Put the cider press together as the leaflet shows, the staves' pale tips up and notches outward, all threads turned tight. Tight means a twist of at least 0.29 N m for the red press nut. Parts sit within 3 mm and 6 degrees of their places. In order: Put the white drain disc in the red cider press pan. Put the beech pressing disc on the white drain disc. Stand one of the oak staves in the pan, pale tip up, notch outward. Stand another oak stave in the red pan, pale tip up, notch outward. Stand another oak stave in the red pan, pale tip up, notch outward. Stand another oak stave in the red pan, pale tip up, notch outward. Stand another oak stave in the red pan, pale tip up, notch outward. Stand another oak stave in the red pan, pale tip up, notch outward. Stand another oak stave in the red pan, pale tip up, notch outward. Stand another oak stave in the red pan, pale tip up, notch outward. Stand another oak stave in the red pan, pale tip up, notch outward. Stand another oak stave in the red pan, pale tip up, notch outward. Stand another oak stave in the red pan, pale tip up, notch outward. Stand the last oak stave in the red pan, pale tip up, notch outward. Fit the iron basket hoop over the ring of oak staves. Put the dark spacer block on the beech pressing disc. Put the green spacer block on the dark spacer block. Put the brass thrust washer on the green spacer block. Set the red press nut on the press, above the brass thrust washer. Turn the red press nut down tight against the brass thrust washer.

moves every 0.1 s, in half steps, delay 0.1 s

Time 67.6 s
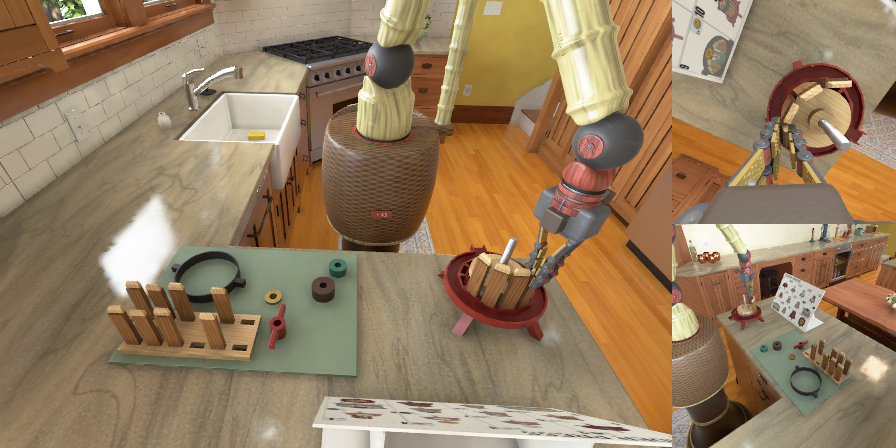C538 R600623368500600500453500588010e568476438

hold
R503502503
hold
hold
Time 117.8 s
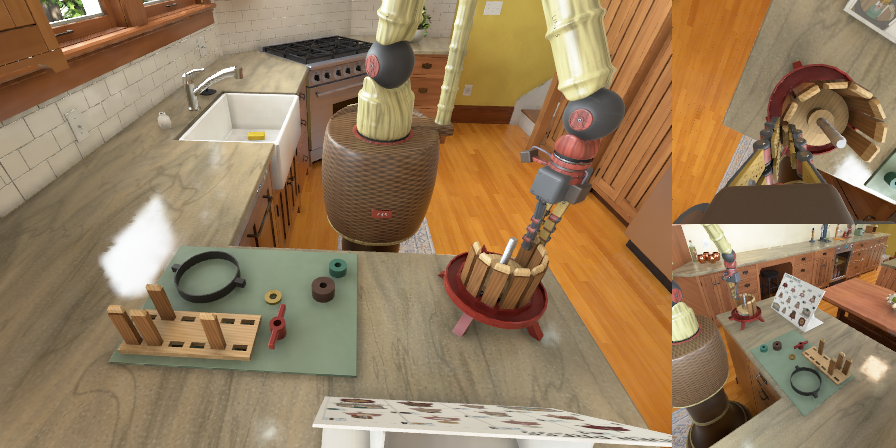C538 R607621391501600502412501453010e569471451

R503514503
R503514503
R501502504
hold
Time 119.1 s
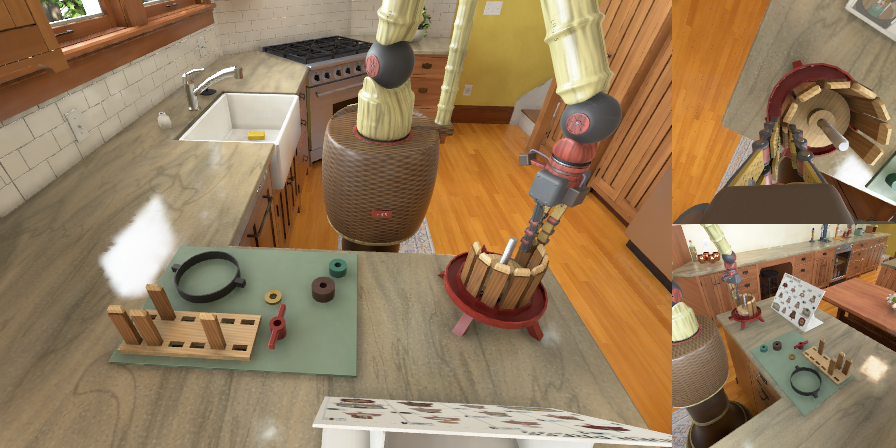C538 R607622391501600501412501453014e570471451

hold
hold
hold
R504488505
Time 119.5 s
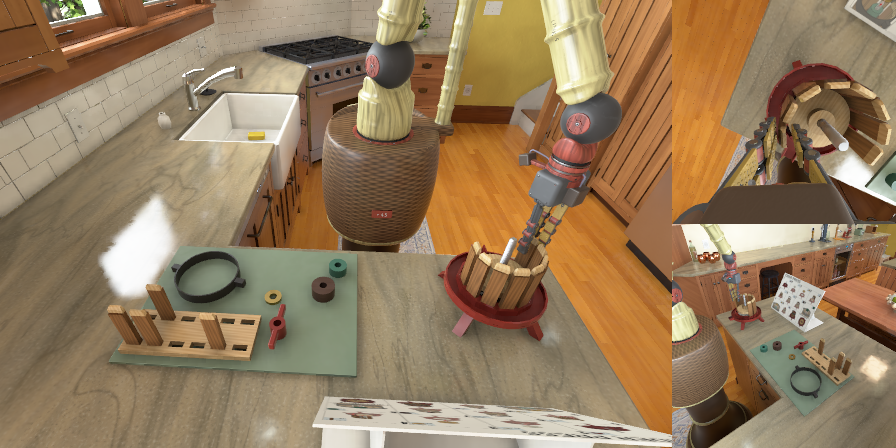C538 R607622391501600501412501453024e570471451

R504466505
R503438503
R500416503
R479414496500502500500
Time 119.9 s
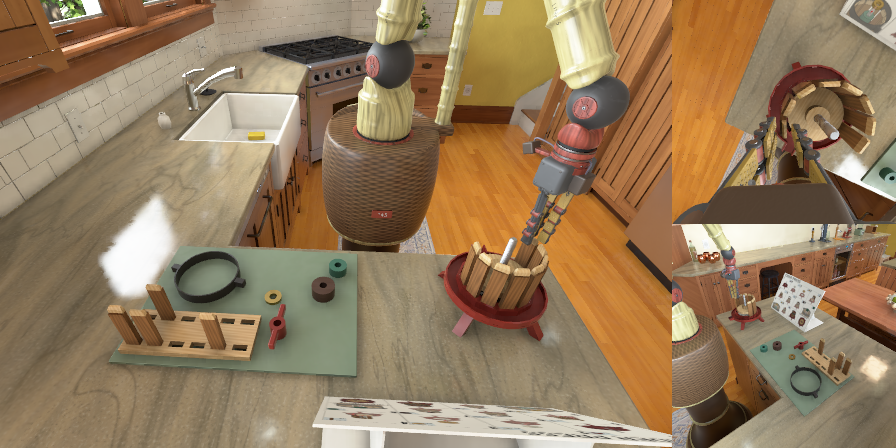C538 R607614391501600501412501453024e567468454

R446432490501504502500
R409462484501510502504
R385488480501516502500
R373504477501522502500
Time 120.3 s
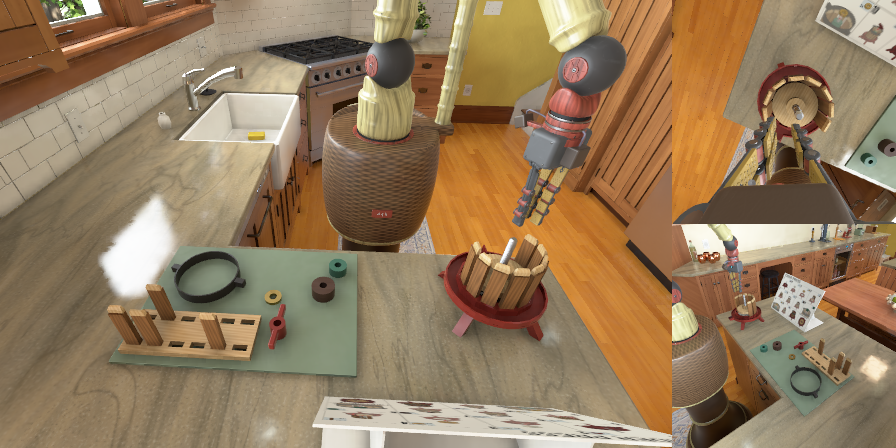C538 R594601389501600501409502458024e558461461

R370510477500530503500
R371512478500536503500
R371510478500542503500
R370510477498546504500
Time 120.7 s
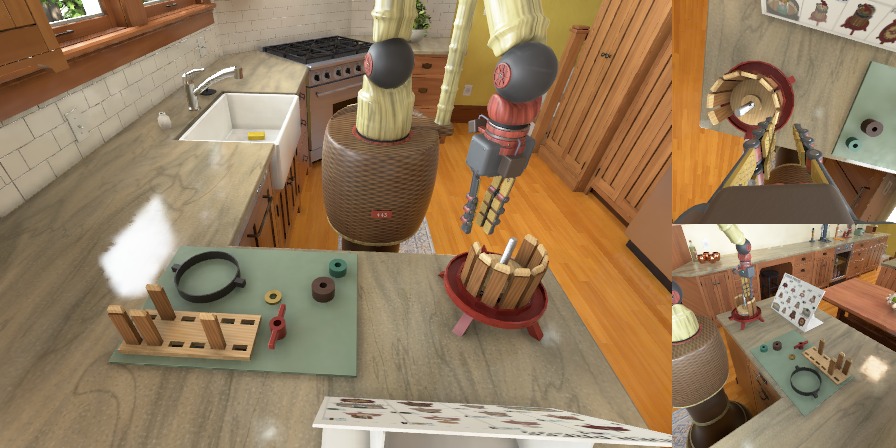C538 R568603383502600502402502478028e548460461

R369510478498548504500
R369510478500548503500
R370510477500546503500
R369512475498546504500
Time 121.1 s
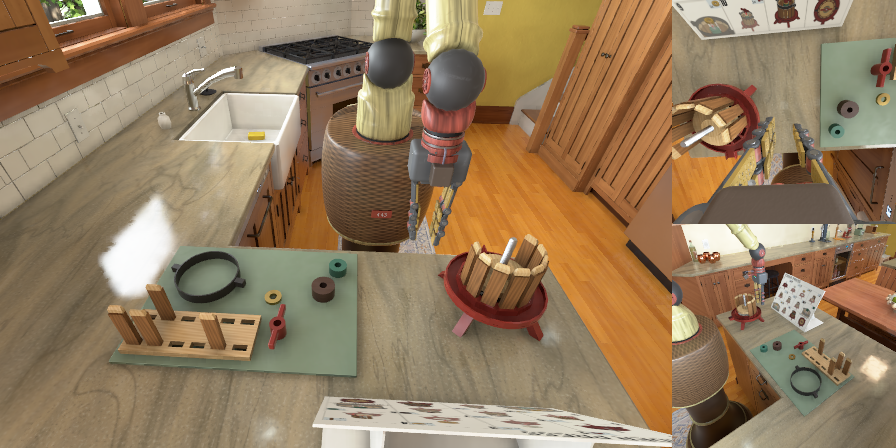C538 R541605378502600501401502511028e539460458

R367510477498546504500
R369510478498548504500
R369510478500548503500
R370510477500548503500
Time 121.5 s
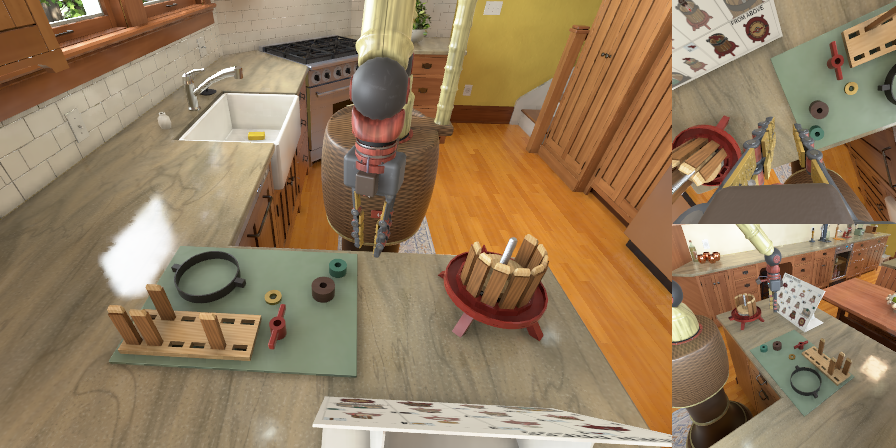C538 R514607373502600500409502542028e529462453

R367510477500546503500
R369510478498546504500
R369510478498548504500
R370508477500548503500
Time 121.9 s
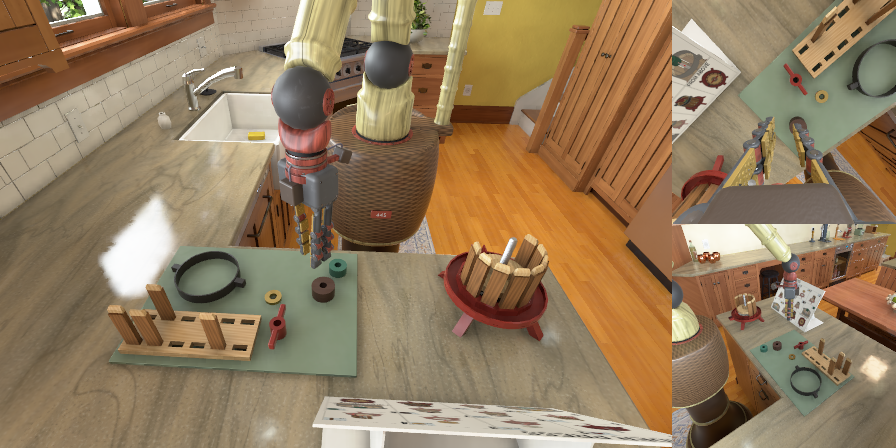C538 R488609368502600500428501569028e517467447

R369510478500546503500
R369512478500546503500
R369510478500548503500
R370510477500548503500
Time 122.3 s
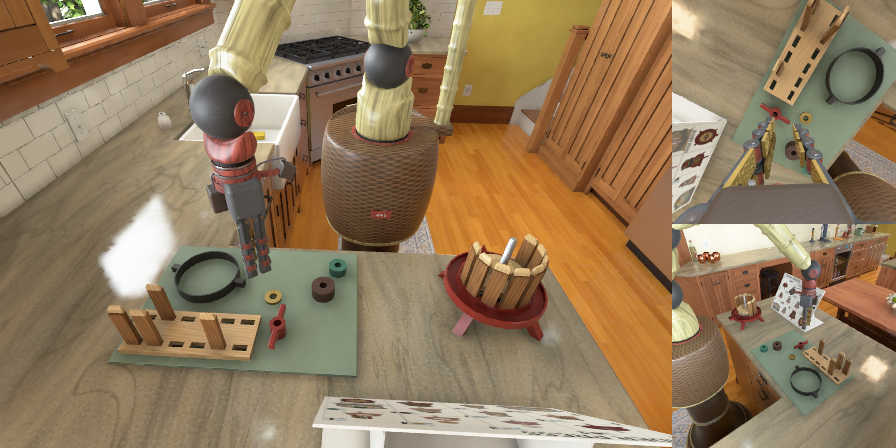C538 R461611363502600500454501589028e504474441

R369510478500546503500
R369510478498544504500
R369510478498540504500
R371510478500534503500
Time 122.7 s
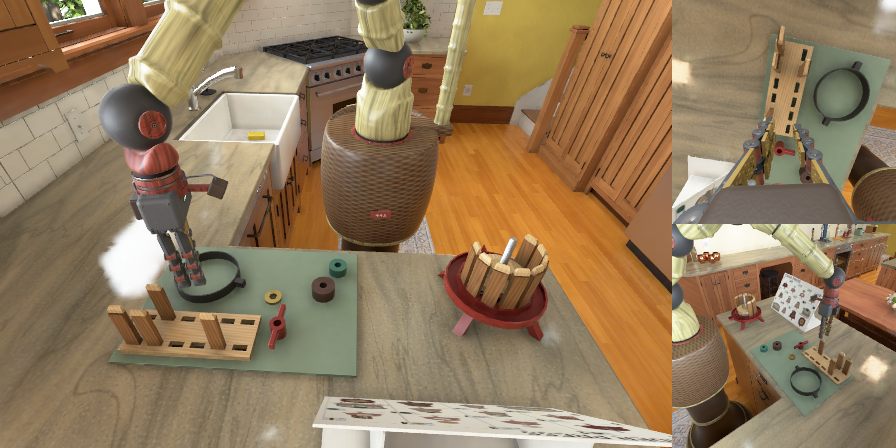C538 R434613357501600500484500599028e490483435

R371510478500528503500
R378516480500522503500
R389528484498514501500
R419538489
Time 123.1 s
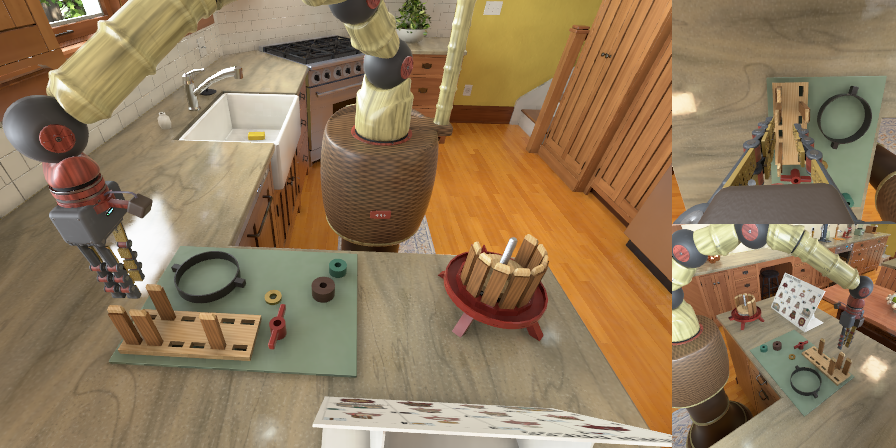C538 R408615352501600501503499600028e475498430

R455542495498502504500
R486534501
hold
R504504505498500501500
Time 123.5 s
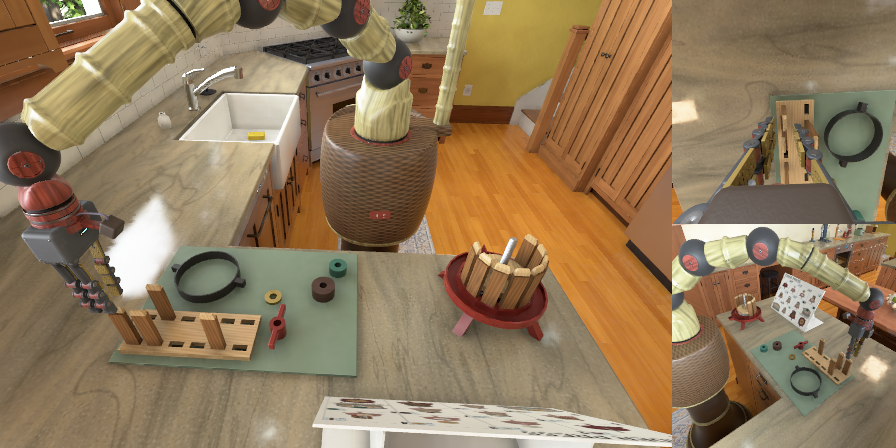C538 R399623351500600500505500600028e467510427

hold
hold
R501516502
R501530502
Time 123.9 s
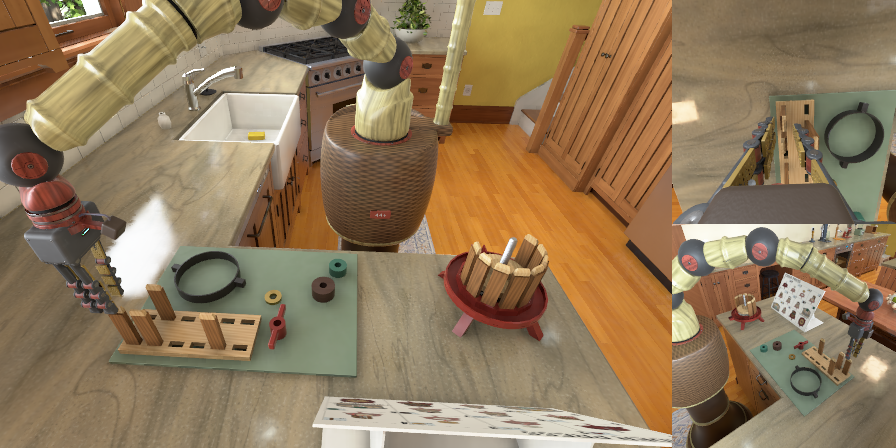C538 R399623351500600500505500600028e467510427

R503544503
R501544502
R503542503
R501530504498500501472
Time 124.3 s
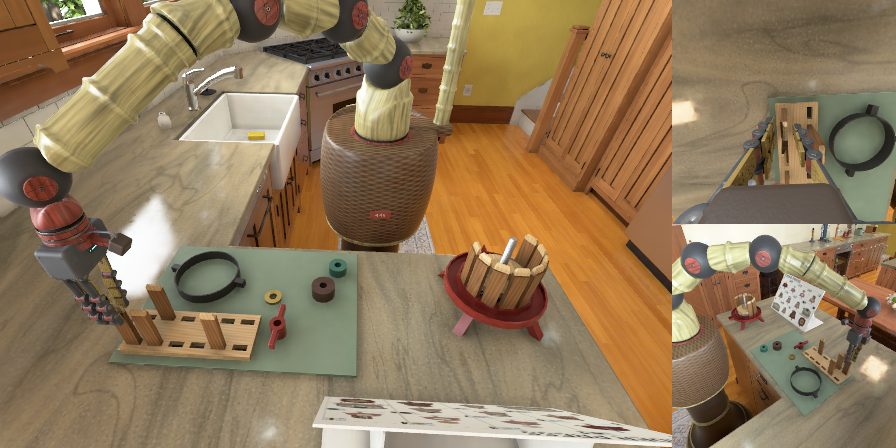C538 R399632350500600500505500600028e466515426

R502516506
hold
hold
hold
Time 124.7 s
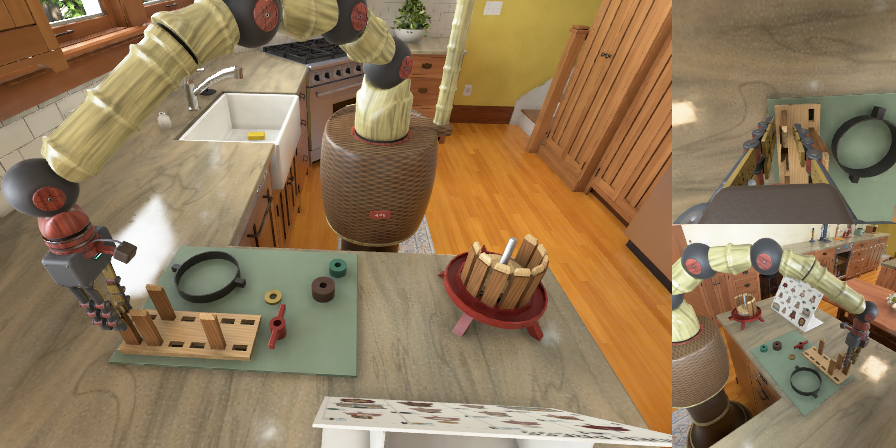C538 R399635351500600500505500600027e465517425

hold
hold
hold
hold
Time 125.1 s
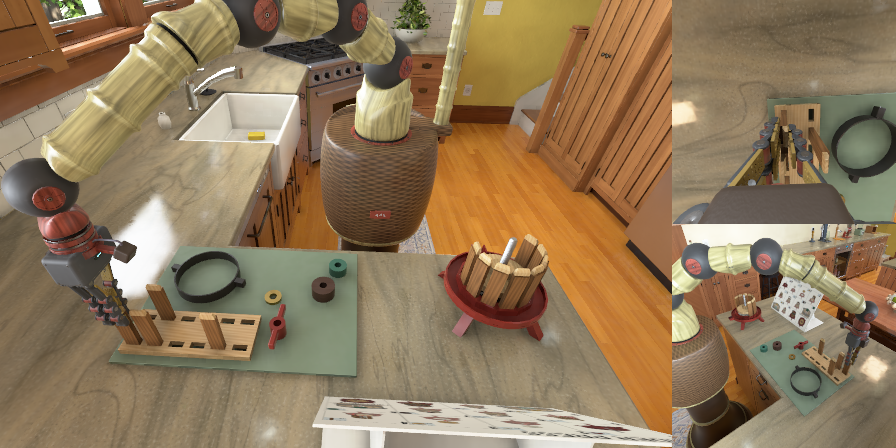C538 R399635351500600500505500600010e465517425

hold
R503496503
R503478503
R503456503
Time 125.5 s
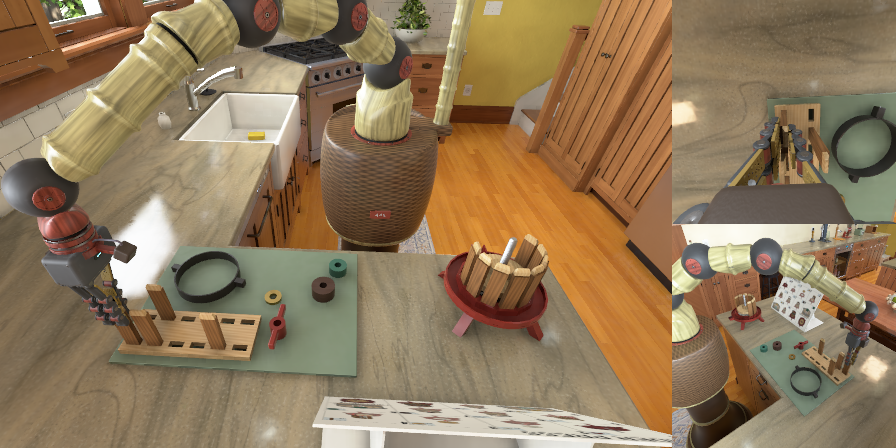C538 R399635351500600500505500600010e465517425

R503426503
R504406505
R504384505
R504372505502498499500
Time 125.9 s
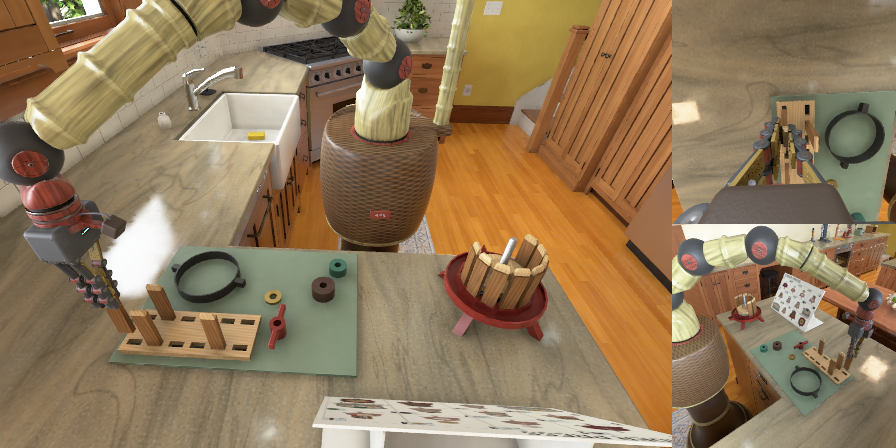C538 R399620351499600499505501600010e468509427

R519372508
R541386513502496499500
R578416519500490500500
R610444527500482500500
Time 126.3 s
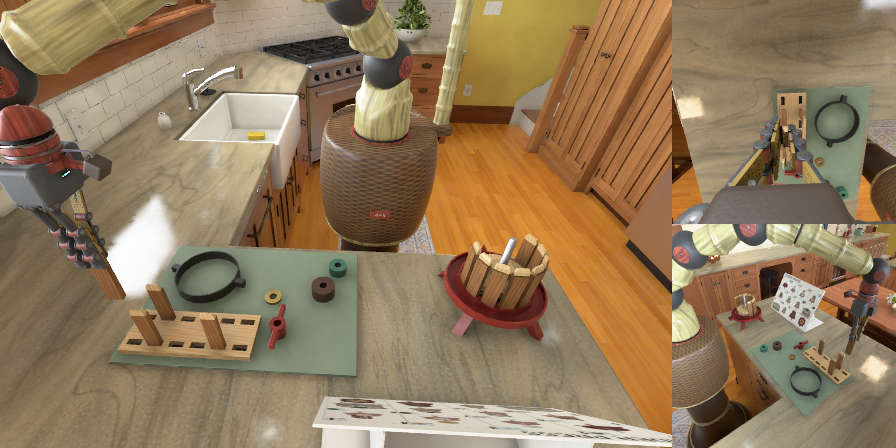C538 R404596352499600500503500600010e473495432

R630472533502472499500
R633486533502464499500
R632496532502456499500
R633496531500448497500
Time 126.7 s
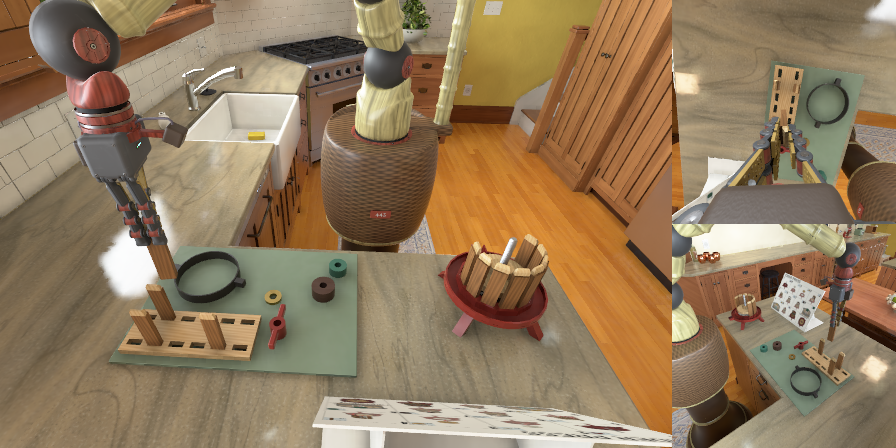C538 R430590358499600499482500598010e489478440

R635496532500444497500
R636494534502444499500
R634494535502444499500
R636494534503442497500
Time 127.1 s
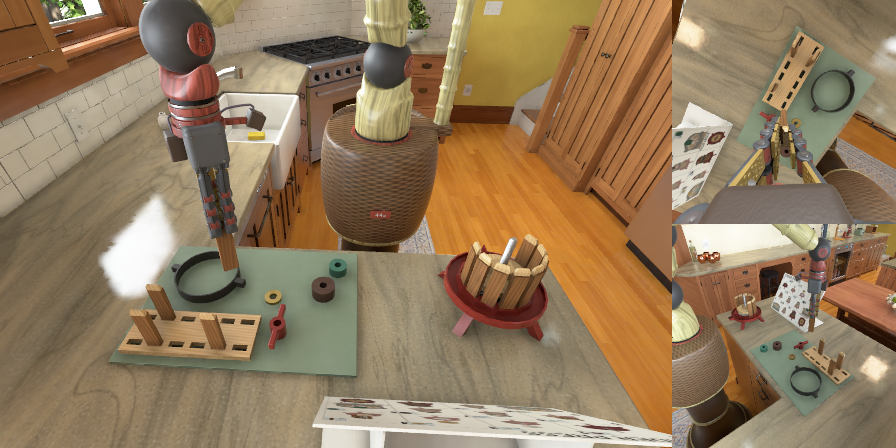C538 R456589364499600499446500584010e504467448

R635496532503442497500
R635496532502442499500
R635496532500442497500
R637496535500442497500
